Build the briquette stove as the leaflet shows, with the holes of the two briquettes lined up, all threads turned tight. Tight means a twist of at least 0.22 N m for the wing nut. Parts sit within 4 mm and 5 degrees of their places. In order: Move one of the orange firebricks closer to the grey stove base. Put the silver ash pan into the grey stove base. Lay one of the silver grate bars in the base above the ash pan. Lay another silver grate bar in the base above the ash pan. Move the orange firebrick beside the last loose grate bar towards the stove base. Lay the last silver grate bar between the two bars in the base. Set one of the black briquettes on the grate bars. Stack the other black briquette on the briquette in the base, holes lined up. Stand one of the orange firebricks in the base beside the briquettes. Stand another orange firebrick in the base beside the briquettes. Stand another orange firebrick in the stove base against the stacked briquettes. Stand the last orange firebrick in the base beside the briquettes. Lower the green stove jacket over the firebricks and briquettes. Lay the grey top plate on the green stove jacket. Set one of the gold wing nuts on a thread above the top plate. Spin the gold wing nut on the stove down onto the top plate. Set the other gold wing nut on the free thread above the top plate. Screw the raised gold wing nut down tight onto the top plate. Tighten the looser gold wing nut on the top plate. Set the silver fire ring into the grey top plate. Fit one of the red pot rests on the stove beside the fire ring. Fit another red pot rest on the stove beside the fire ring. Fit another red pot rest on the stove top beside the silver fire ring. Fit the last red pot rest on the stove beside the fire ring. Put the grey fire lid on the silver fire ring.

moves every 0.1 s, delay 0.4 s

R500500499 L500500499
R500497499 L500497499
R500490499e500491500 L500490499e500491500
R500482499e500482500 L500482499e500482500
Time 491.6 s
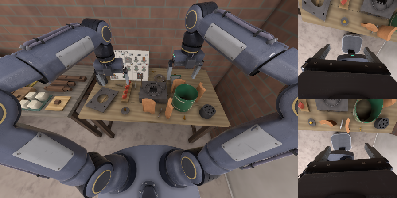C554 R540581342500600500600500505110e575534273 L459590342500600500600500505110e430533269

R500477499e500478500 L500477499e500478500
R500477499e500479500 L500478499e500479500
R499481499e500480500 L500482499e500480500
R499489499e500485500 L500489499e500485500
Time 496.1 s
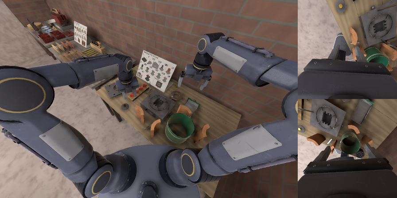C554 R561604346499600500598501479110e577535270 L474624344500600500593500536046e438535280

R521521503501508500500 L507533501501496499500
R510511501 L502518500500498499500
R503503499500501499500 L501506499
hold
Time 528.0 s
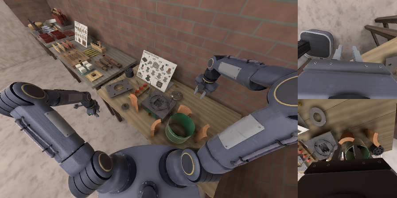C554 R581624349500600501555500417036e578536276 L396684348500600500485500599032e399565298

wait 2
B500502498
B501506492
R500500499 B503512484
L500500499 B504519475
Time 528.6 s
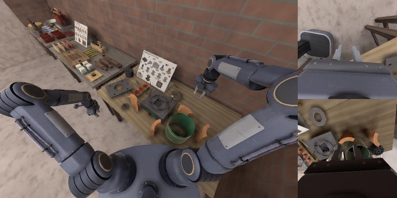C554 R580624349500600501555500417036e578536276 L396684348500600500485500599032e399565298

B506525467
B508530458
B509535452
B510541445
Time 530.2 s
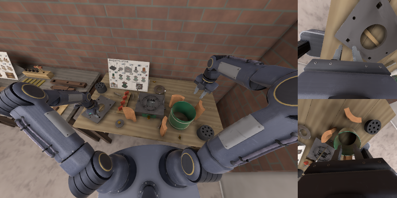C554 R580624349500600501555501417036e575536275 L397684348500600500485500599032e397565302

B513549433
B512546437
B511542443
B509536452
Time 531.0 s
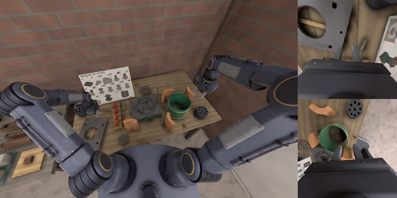C554 R580624349500600501555501417036e577536275 L397684348500600500485500599032e398565300

B501507492
hold
hold
hold
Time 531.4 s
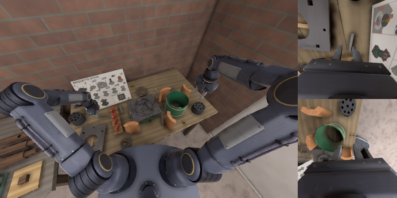C554 R580624349500600501555500417036e578536276 L397684348500600500485500599032e399565299

hold
hold
L501507502
L503514504500501500500
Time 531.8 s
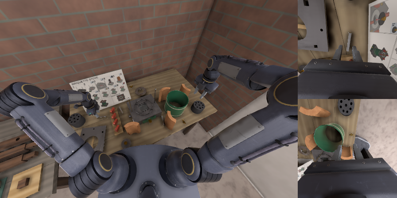C554 R580624349500600501555501417036e578536276 L396684348500600500485500599032e399565298

L502517503
L501515502
L501509500
L500503499
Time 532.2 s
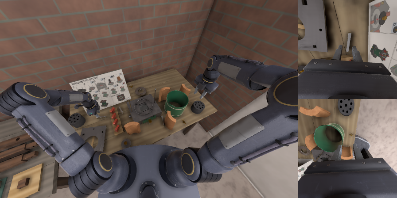C554 R580624349500600501555500417036e578536276 L397686349500600500485500599032e398566299

hold
L500500499
hold
hold
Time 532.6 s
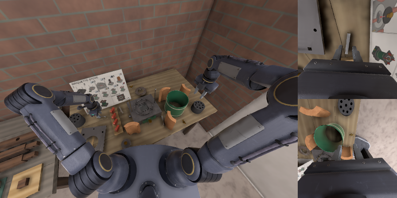C554 R580624349500600501555500417036e578536276 L397691350500600500486500599032e398570303

hold
L500508500501501500500
L500516500
L500520500500501500500
L500518500500502500500
L501511499
hold
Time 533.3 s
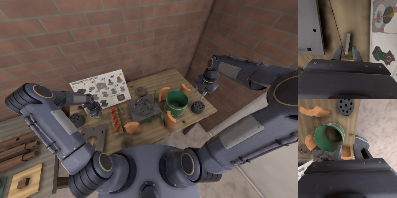C554 R580624349500600501555500417036e578536276 L397694350500600500487500599032e398572304

hold
L500499500500500500468
hold
hold
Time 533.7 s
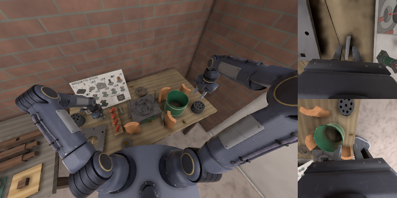C554 R580624349500600501555500417036e578536276 L397700350500600500489500599032e398576307

hold
hold
hold
hold
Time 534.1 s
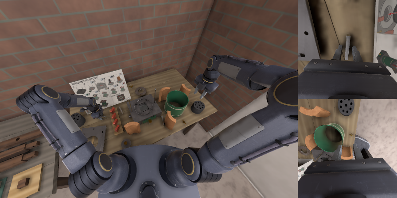C554 R580624349500600501555500417036e578536276 L397700350500600500489500599024e398576307

hold
L501487500
L504473501500502500500
L512459505500508500500e505475485
L520452509500514500500
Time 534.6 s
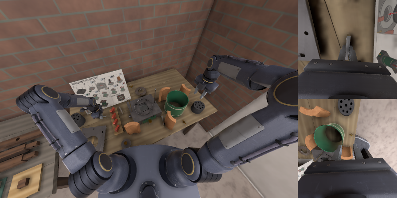C554 R580624349500600501555500417036e578536276 L397700350500600500489500599010e398576307

L524447512500517500500
L528447513500518500500
L533452514500519500500
L539458515500521500500
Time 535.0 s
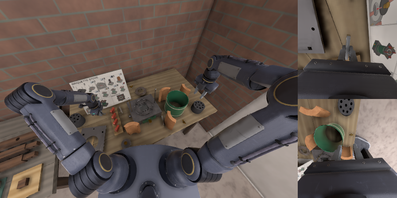C554 R580624349500600501555500417036e578536276 L402684352500600500500500600010e400566301

L547469516500522500500e513494505
L554480517500522500500
L556494516500521500500
L558505515500520500500
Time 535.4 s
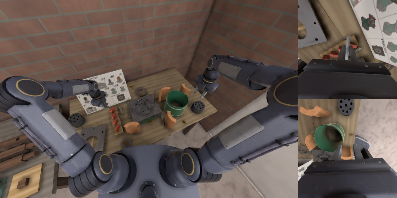C554 R580624349500600501555500417036e578536276 L414665358500600501525500597010e405558297

L559512515500519500500
L557515514500518500500e523519530
L556516513501517499500
L558517512501518499500
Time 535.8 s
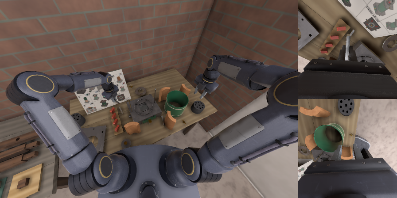C554 R580624349500600501555500417036e578536276 L441659366500600500559500581010e415559305

L557517508500518500500
L555517501500518500500
L540515485501515500500
L523514472501511499500e507500501
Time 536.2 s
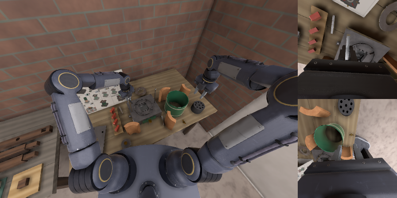C554 R580624349500600501555500417036e578536276 L467667372500600500578500562010e427567318

L508516477500505499500e500502501
L501519490e501508505
L499514498e501508505
L499506499
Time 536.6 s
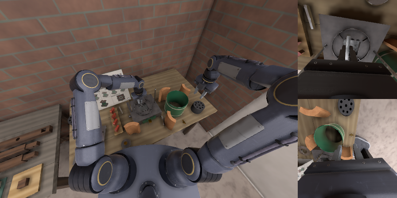C554 R580624349500600501555500417036e577536276 L484674367500600501590500543010e436571323

hold
hold
hold
hold
